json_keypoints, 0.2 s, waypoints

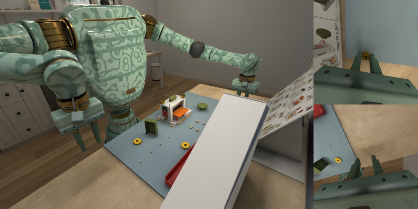R 367 -326 159, -1 0 -100, -8 -100 0, 34. L 590 375 46, 0 1 -100, -100 7 0, 23. Base. Camera 739 -423 450, -61 63 -49, 74 67 -7
{"right": {"points": [367.7, -326.0, 278.9, 369.3, -299.0, 158.9, 364.8, -352.5, 158.8]}, "left": {"points": [590.3, 374.1, 165.6, 568.6, 376.8, 45.6, 611.7, 373.7, 45.5]}, "base": [0.0, 0.0, 0.000]}

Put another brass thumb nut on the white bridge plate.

{"right": {"points": [367.3, -325.9, 279.0, 369.0, -299.0, 159.0, 364.4, -352.5, 159.0]}, "left": {"points": [564.8, 352.2, 191.0, 554.5, 351.9, 71.1, 574.3, 354.7, 71.0]}, "base": [0.1, 0.0, 0.000]}
